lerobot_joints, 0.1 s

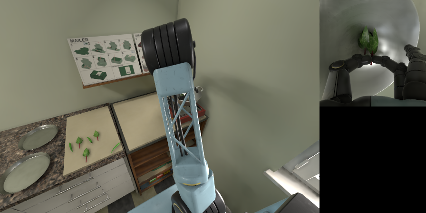R joints -7 24 -39 103 -10 43 64, 636 -372 187, 3 -43 -90, 7 -90 43, 0, tips 0 -15 158, 30 94 176, 0 7 161, -30 94 176. Torso joints 472. Camera 17 165 725, 70 -35 -63, -45 -89 0
{"j1.pos": -6.6, "j2.pos": 24.3, "j3.pos": -38.9, "j4.pos": 103.5, "j5.pos": -9.7, "j6.pos": 43.4, "j7.pos": 64.0, "grip.pos": 0, "thumb_x.pos": 0.0, "thumb_y.pos": -14.5, "thumb_z.pos": 158.1, "index_x.pos": 30.3, "index_y.pos": 94.5, "index_z.pos": 176.2, "middle_x.pos": 0.0, "middle_y.pos": 6.7, "middle_z.pos": 160.6, "ring_x.pos": -30.3, "ring_y.pos": 94.5, "ring_z.pos": 176.4, "t1.pos": 471.8}

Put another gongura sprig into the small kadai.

{"j1.pos": -6.5, "j2.pos": 24.1, "j3.pos": -38.9, "j4.pos": 103.4, "j5.pos": -9.7, "j6.pos": 43.5, "j7.pos": 63.9, "grip.pos": 5, "thumb_x.pos": 0.0, "thumb_y.pos": -19.0, "thumb_z.pos": 158.1, "index_x.pos": 30.3, "index_y.pos": 108.5, "index_z.pos": 168.7, "middle_x.pos": 0.0, "middle_y.pos": 13.7, "middle_z.pos": 160.1, "ring_x.pos": -30.3, "ring_y.pos": 109.5, "ring_z.pos": 167.9, "t1.pos": 471.8}
